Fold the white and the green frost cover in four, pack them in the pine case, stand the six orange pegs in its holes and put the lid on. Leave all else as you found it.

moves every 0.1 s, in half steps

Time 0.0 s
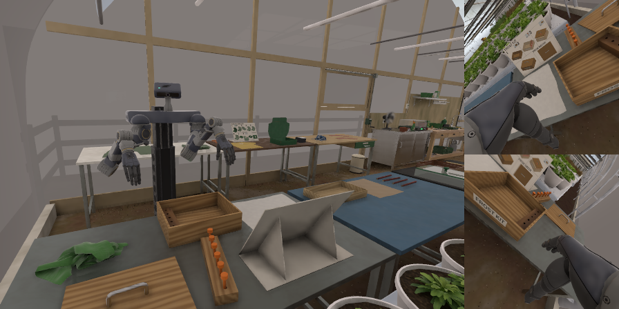C513 R380602529500600500557500418096t515488623i521606624m504606625r487607622l472604602e318603582 L491585569500600500443500582096t515512623i521394624m504394625r487393622l472396602e433587622

R501498504 L501498504
R501492504 L501494504
R501478502e501480498 L501480504e502480499
R501462502e500464500 L501464502e500464500
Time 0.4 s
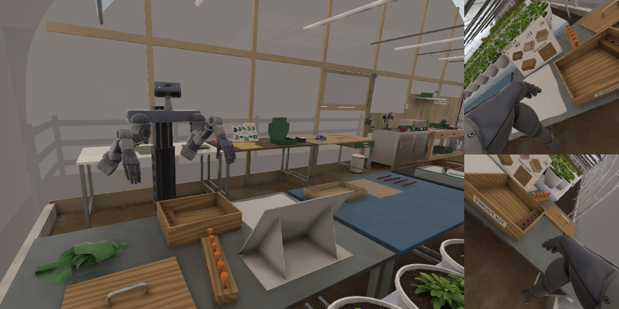C513 R380600529500600500557500418096t515488623i521606624m504606625r487607622l472604602e318602582 L491583569500600500443500582096t515512623i521394624m504394625r487393622l472396602e433585622

R499452504e501454498 L501452504e502454499
R499450504e501454496 L499450504e503454497
R501452502e501456496 L499452504e501456498
R501462502e502462499 L501462502e500462500
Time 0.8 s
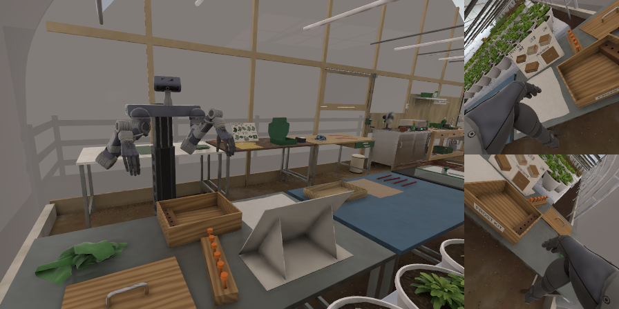C513 R380589529500600500557500418096t515488623i521606624m504606625r487607622l472604602e318592581 L491571569500600500443500582096t515512623i521394624m504394625r487393622l472396602e433575621

R501476502e502472508 L501476502e499472504
hold
R501498504
hold
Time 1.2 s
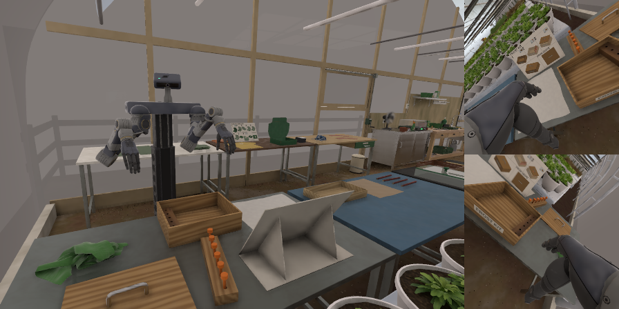C513 R380587529500600500557500418096t515488623i521606624m504606625r487607622l472604602e318588583 L491570569500600500443500582096t515512623i521394624m504394625r487393622l472396602e433572622

hold
L501498504
B501501500
B505506499
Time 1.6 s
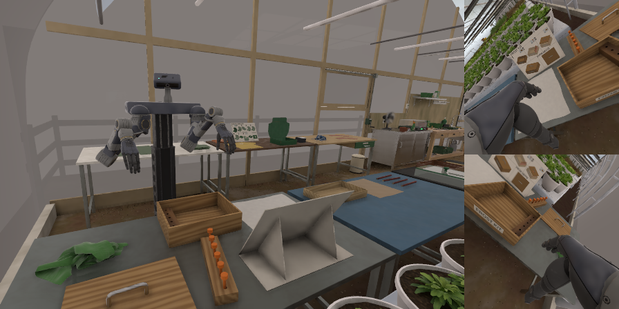C513 R380587529500600500557500418096t515488623i521606624m504606625r487607622l472604602e318588582 L491569569500600500443500582096t515512623i521394624m504394625r487393622l472396602e433572622

B511514497
B518522495
B524528494
B529534493
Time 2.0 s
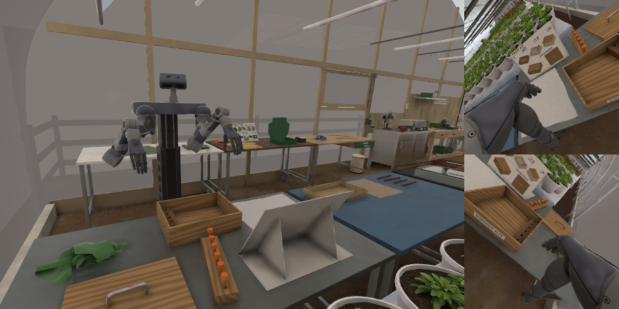C513 R392587528500600500556500417096t515488623i521606624m504606625r487607622l472604602e328588582 L503570566500600500445500583096t515512623i521394624m504394625r487393622l472396602e444572620

B533540491
B536544490
B539547490
B541550490
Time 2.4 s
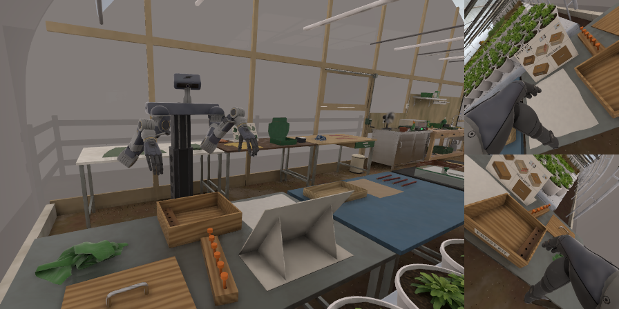C513 R410587526500600500553500415096t515488623i521606624m504606625r487607622l472604602e350588581 L522569561500600500447500585096t515512623i521394624m504394625r487393622l472396602e467572616

B543551489
B544551488
B543551489
B541550489
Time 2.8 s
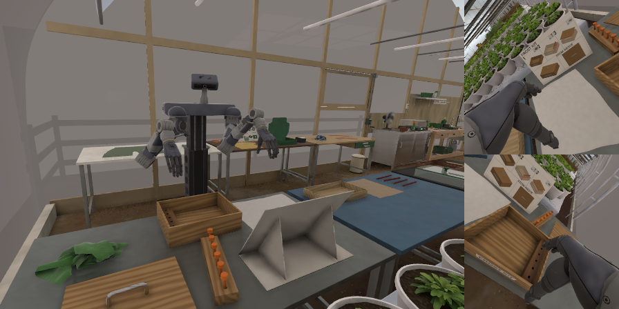C513 R437587521500600500550500413096t515488623i521606624m504606625r487607622l472604602e376588580 L551570552500600500450500587096t515512623i521394624m504394625r487393622l472396602e494572610

B538546490
B535542491
B531537492
B526532493
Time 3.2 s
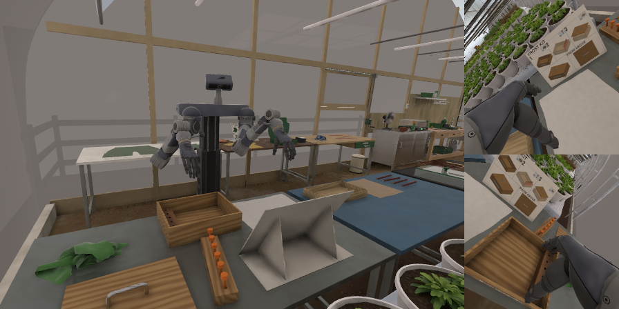C513 R457587518500600500548500412096t515488623i521606624m504606625r487607622l472604602e398588578 L571570545500600500453500588096t515512623i521394624m504394625r487393622l472396602e516572605

B521526494
B515519496
B509511498
hold
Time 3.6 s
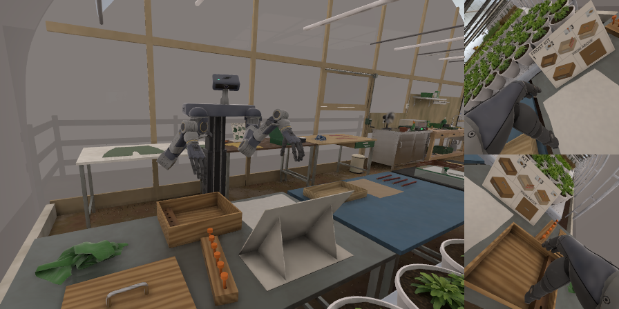C513 R464587516500600500547500412096t515488623i521606624m504606625r487607622l472604602e408588577 L579570543500600500453500588096t515512623i521394624m504394625r487393622l472396602e527572602

hold
hold
hold
hold
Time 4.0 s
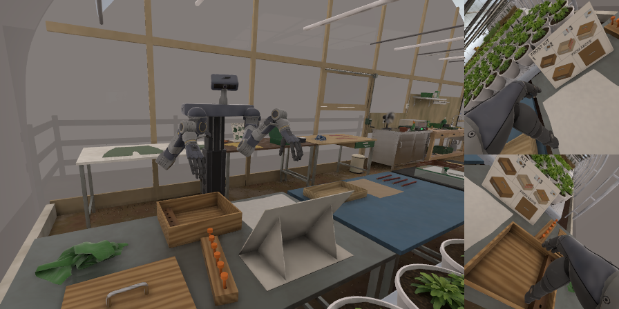C513 R463587516500600500547500412096t515488623i521606624m504606625r487607622l472604602e408588577 L577569543500600500453500589096t515512623i521394624m504394625r487393622l472396602e526572602

hold
hold
hold
hold
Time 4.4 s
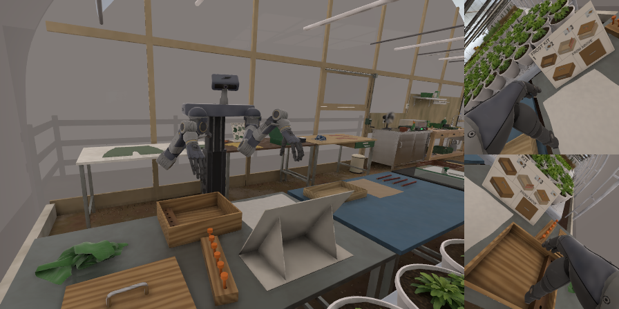C513 R464587516500600500547500412096t515488623i521606624m504606625r487607622l472604602e408588577 L578569542500600500453500588096t515512623i521394624m504394625r487393622l472396602e527572602

hold
hold
L505498503
L508492500497500497500
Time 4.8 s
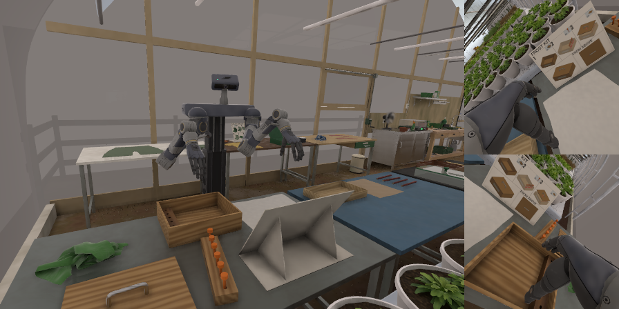C513 R464587516500600500547500412096t515488623i521606624m504606625r487607622l472604602e408588577 L578569542500600500453500588096t515512623i521394624m504394625r487393622l472396602e527572602

L512482497492500494500e515504500
L515474496490500493500e523508500
L519466494488500489500e529508498
L523460491486500487500e533508499
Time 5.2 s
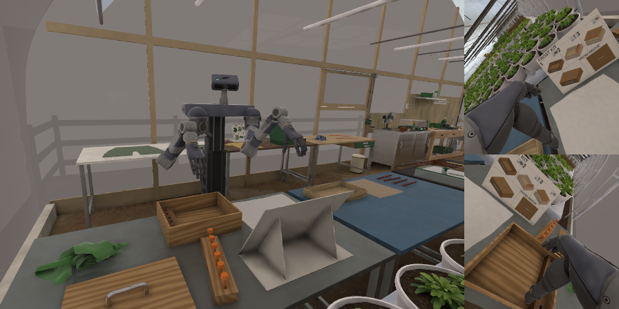C513 R463587516500600500547500412096t515488623i521606624m504606625r487607622l472604602e408588577 L582563540508599492454511588096t515512623i521394624m504394625r487393622l472396602e531573602

L524454491483500486500e540508501
L524450489480500483500e545512504
L521448488480502481500e549514505
L516448489481506478500e554514507
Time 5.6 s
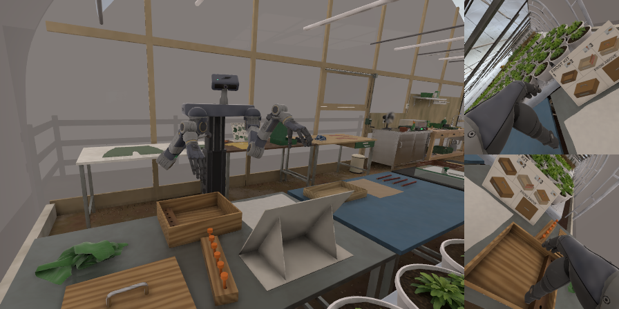C513 R463587516500600500547500412096t515488623i521606624m504606625r487607622l472604602e408588577 L587552536521595478458529586096t515512623i521394624m504394625r487393622l472396602e541575602

L511450488481508478500e559514510
L504456486483510478500e563514515
L496464485485512477500e566514519
L487474485486514479500e567514524
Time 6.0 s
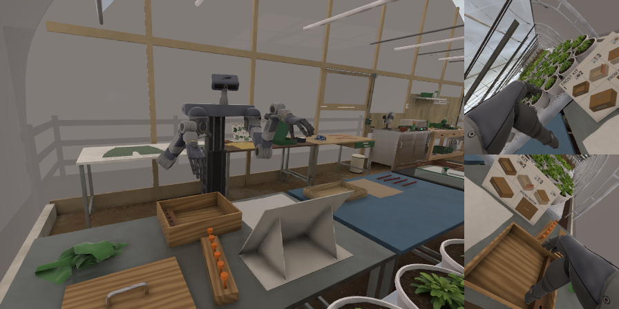C513 R463587516500600500547500412096t515488623i521606624m504606625r487607622l472604602e408588577 L588543533534588467469544584096t515512623i521394624m504394625r487393622l472396602e554578605

L482488487490518480500e568514528
L475506486495520483500e568514533
L469524488498522486500e567512537
L466540489503522489500e564512542
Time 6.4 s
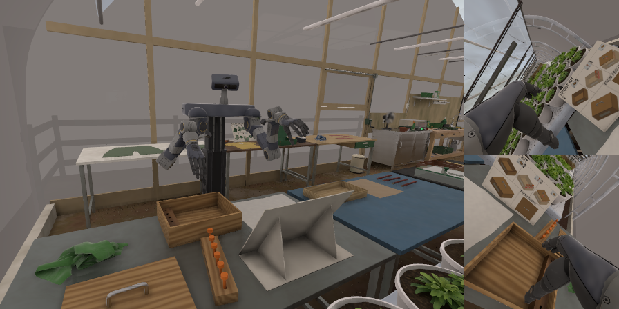C513 R463587516500600500547500412096t515488623i521606624m504606625r487607622l472604602e408588577 L582545528540581457491550586096t515512623i521394624m504394625r487393622l472396602e569581613

L463558494506522492500e563510544
L465576500510522497500e560512549
L469592509515520502500e557510552
L480600518518516505500e553506555
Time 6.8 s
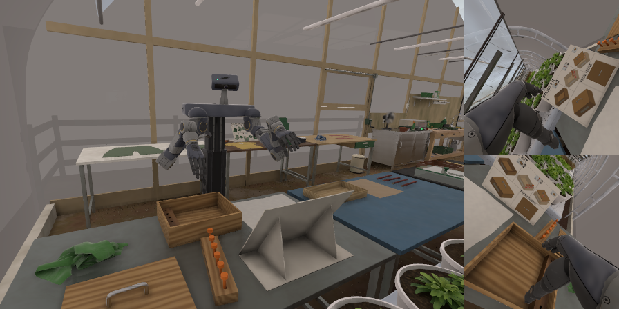C513 R463587516500600500547500412096t515488623i521606624m504606625r487607622l472604602e408588577 L574563528535584459505542591096t515512623i521394624m504394625r487393622l472396602e582583623

L495606526520510511500e553504560
L511610537520502517500e549502563
L530610546521492521500e548500565
L545606554521484523500e544496566
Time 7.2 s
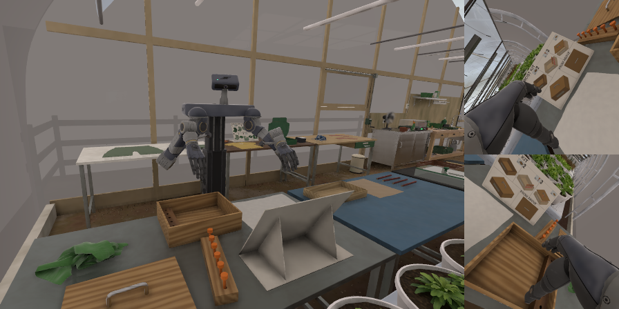C513 R463587516500600500547500412096t515488623i521606624m504606625r487607622l472604602e408588577 L578588537524593473499528596096t515512623i521394624m504394625r487393622l472396602e593584637

L555598559521478523500e538494566
L557590561519474522500e533492563
L555582561516472520500e527492559
L551570560514472519500e522492554
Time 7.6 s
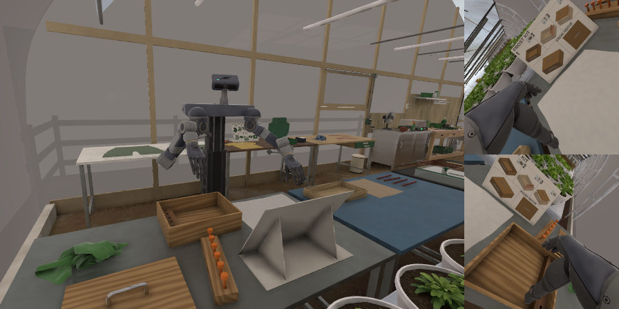C513 R464587516500600500547500412096t515488623i521606624m504606625r487607622l472604602e408588577 L589608550512599489476513596096t515512623i521394624m504394625r487393622l472396602e600583652

L545560556513474515500e516492547
L538552552510478514500e512492540
L530544546510482512500e509494533
L521534538507486509500e507496525
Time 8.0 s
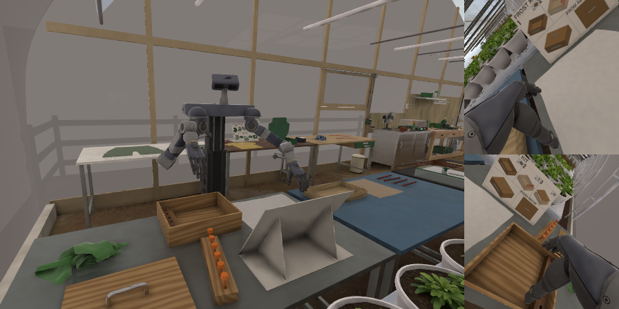C513 R464587516500600500547500412096t515488623i521606624m504606625r487607622l472604602e408588577 L597620561503600498460503592096t515512623i521394624m504394625r487393622l472396602e603582662

L514524527506488507500e505496517
L509514518504492505500e502496508
L505506509
hold
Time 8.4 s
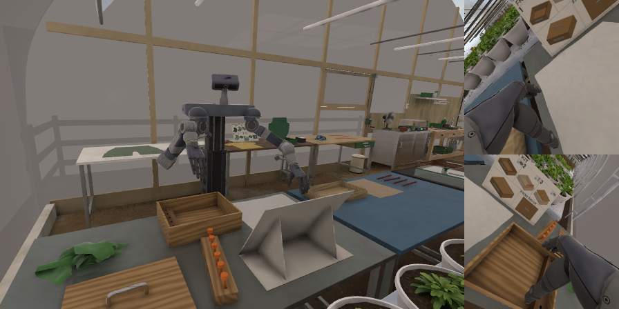C513 R464587516500600500547500412096t515488623i521606624m504606625r487607622l472604602e408588577 L598622564499600500456500590096t515512623i521394624m504394625r487393622l472396602e604581665

hold
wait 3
L499496504
hold
hold
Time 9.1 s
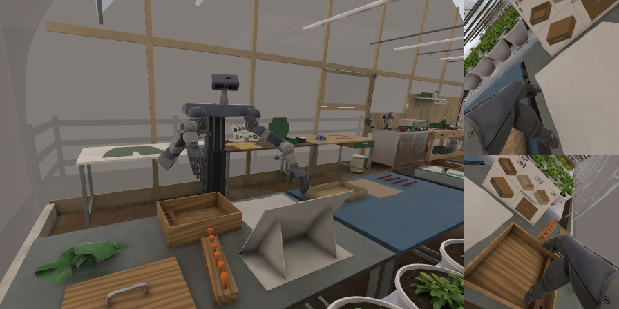C513 R464587516500600500547500412096t515488623i521606624m504606625r487607622l472604602e408588577 L598622565500600500456500590096t515512623i521394624m504394625r487393622l472396602e604581665

R503500503t500501500i500499500m500499500r500499500 Lt500499500i500501500m500501500r500501500
R522508504t500509501i500491501m500491500r500491500l500493504 Lt500491501i500509501m500509500r500509500l500507504
R547518505t500512501i500487501m500488500r500488500l500491505 L501500502t500488501i500513501m500512500r500512500l500509505
R573528506t500515501i500486501m500488500r500488500l501491504 Lt500485501i500514501m500512500r500512500l501509504
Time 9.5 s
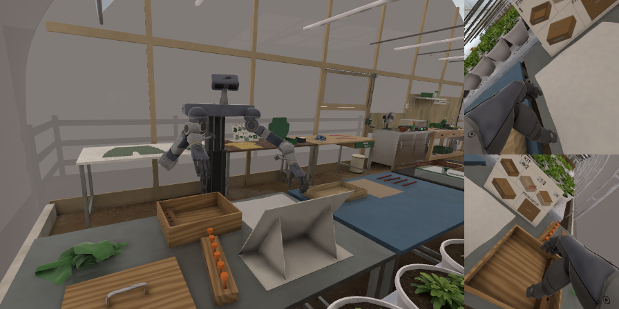C513 R471590517500600500547500412082t515498624i521594625m504596625r487596622l472597606e410589575 L598622565500600500456500590082t515502624i521406625m504404625r488403622l472403606e604581665

R590534509t500513500i500488500m500488500r500488500l501490504 Lt500487500i500512500m500512500r500512500l501510504
R596538510498502501500t500503500i500496500m500493500r500494500 Lt500497500i500504500m500507500r500507500
R599540511t500509500i500496500m500497500r500493500l500493502e547506476 Lt500491500i500504500m500503500r500507500l500507502
R597540512t500504500m500497500r500497500l500496500e547502476 Lt500496500m500503500r500503500
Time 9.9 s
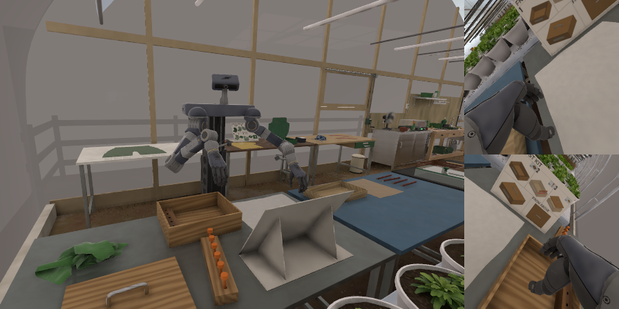C513 R492599519500600500546500411063t515509625i521586626m504588625r488586622l473587610e420591571 L598622565500600500456500590063t515491625i521414626m504412625r488414622l473413610e604581665

R593544513t500507500i500497500m500498500r500496500e553506483 Lt500493500i500503500m500502500r500504500
R590552518t501518498i500490499m500493499e554512491 Lt501482498i500510499m500507499r500502500
R585560521500502500500t500502500i500499500m500499500e549516498 Lt500498500i500501500m500501500
R574566526t500495500m500499500e543520506 Lt500505500m500501500
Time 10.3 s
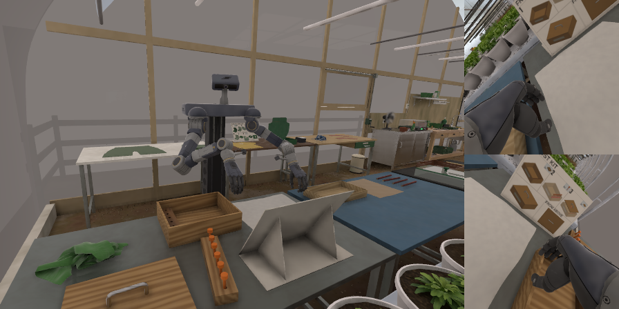C513 R510609522499600500545501411046t516521624i521579625m504583625r488584622l473586609e432593568 L598622565500600500456500590046t516479624i521421625m504417625r488416622l473414610e604581665

R562568528499502498500i500504500e535522513 Li500496500
R546556524e525518514
R530540518
R513520511
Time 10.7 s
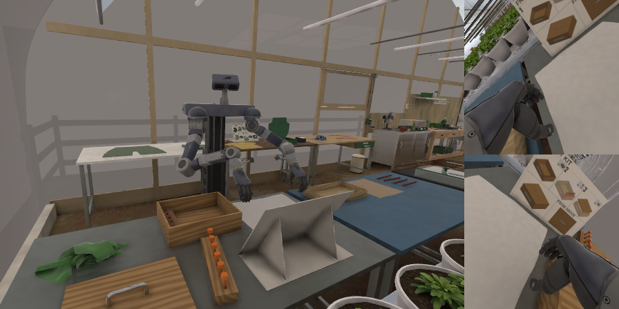C513 R521622527500600500545500410058t515511624i521583625m504584625r488584622l473586609e438597571 L598622565500600500456500590058t515489624i521417625m504416625r488416622l473414610e604581665

hold
hold
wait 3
R497496503
hold
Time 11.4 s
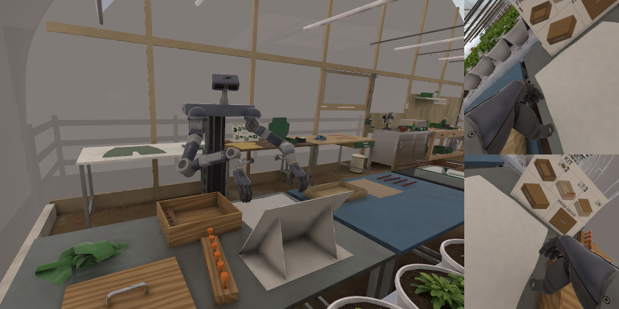C513 R521622527500600500545500410058t515511624i521583625m504584625r488584622l473586609e438598571 L598622565500600500456500590058t515489624i521417625m504416625r488416622l473414610e604581665

hold
R498500501
hold
R501506496 L501506496
R504520486 L504520486
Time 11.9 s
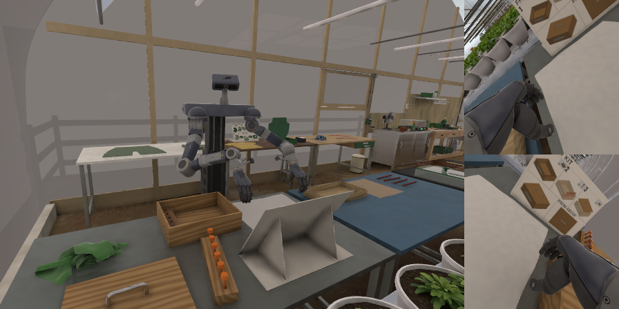C513 R522623526500600500545500410058t515511624i521583625m504584625r488584622l473586609e438598571 L599623564500600500456500590058t515489624i521417625m504416625r488416622l473414610e604581665

R511536474 L509534474
R516548462 L514548463499500498500
R516554460498502501500 L517554460
R512556463 L515554465e492504465
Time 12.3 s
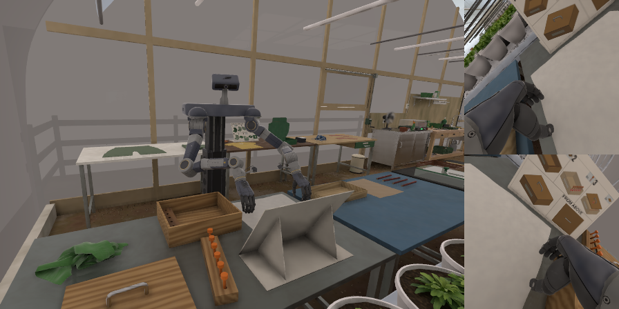C513 R525634518499600500544500410058t515511624i521583625m504584625r488584622l473586609e441598571 L602634556500600500456500590058t515489624i521417625m504416625r488416622l473414610e601584659

R509550474 L510546476500500500500e492504473
R505540488 L505538488e489510484
R501534498 L501534498e490512493
R498530501500500500500 L499530502e491510496
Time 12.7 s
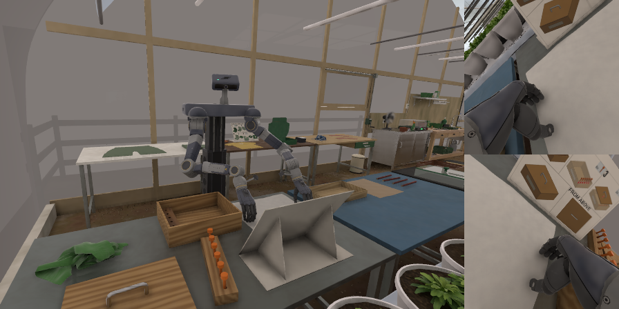C513 R526643515500600500544500410058t515511624i521583625m504584625r488584622l473586609e443599572 L604642553500600501456499590058t515489624i521417625m504416625r488416622l473414610e600585655

R499520502 L498520501
R499510502 L498510501
hold
Rt500499500 Lt500501500m500500501
Rm500499501
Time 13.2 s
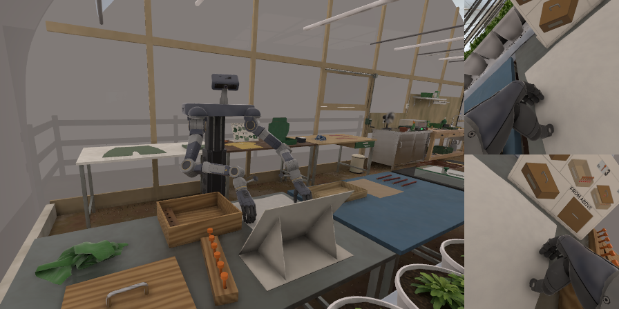C513 R526644515500600499544500410058t515511624i521583625m504583625r488584622l473586609e443599572 L604644553501600500456501590058t515490624i521417625m504417625r488416622l473414610e599586655

R499508502t500506500i500495500m500495500r500495500l500494500 L499506502t500494500i500505500m500505500r500505500l500503500
R499506502 Lt500494500
Ri500495500m500495500r500495500l500494500 Li500505500r500505500l500503499
Rt500505500i500495500m500496500r500495500l500494500 Lt500495500i500505500m500504500r500505500l500503499
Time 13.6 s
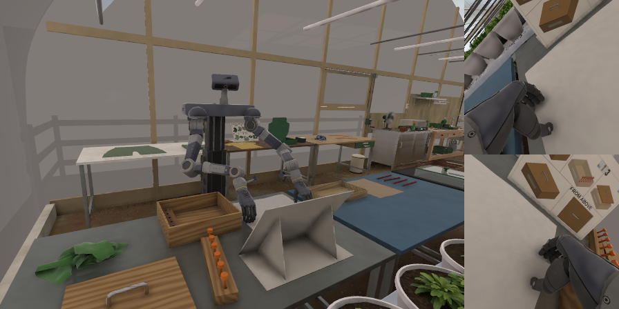C513 R526644515500600500544500410049t515514624i521579625m504578625r488578622l473579609e443599572 L604644553500600500456500590050t515486624i521421625m504421625r488422622l473418609e599586655

Rt500504500i500495500m500496500r500495500l500494500 Li500505500m500504500r500505500l500504500
Rt500504500i500495500m500496500r500495500l500494500 L499504502t500496500i500505500m500504500r500505500l500506500
R497506503t500504500i500495500m500496500r500495500l500494500 Lt500496500i500504500m500504500r500505500l500506500
Rt500504500i500495500m500496500r500495500l500495500 Lt500496500i500504500m500504500r500505500l500505500
